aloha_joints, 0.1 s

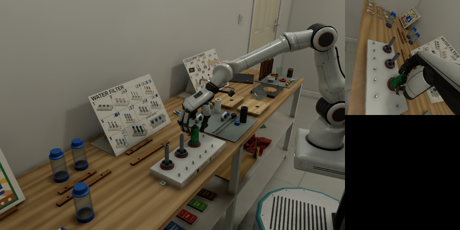R joints -23 16 100 11 33 -38, 633 302 895, 0 0 -100, 78 62 0, 44, tips 21 34 177, 34 99 178, 9 99 178, -14 57 93, -31 56 83. Torso joints 386. Base. Camera 296 1364 1517, 35 -83 -44, -92 -39 0
[-0.399, 0.285, 1.749, 0.187, 0.583, -0.666, 0.32, 0.021, 0.034, 0.177, 0.034, 0.099, 0.178, 0.009, 0.099, 0.178, -0.014, 0.057, 0.093, -0.031, 0.056, 0.083, 0.386, 0.000, 0.000, 0.000]

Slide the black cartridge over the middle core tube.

[-0.400, 0.273, 1.735, 0.164, 0.611, -0.656, 0.34, 0.021, 0.033, 0.177, 0.034, 0.100, 0.178, 0.009, 0.100, 0.178, -0.014, 0.057, 0.093, -0.030, 0.056, 0.084, 0.386, 0.000, 0.000, 0.000]
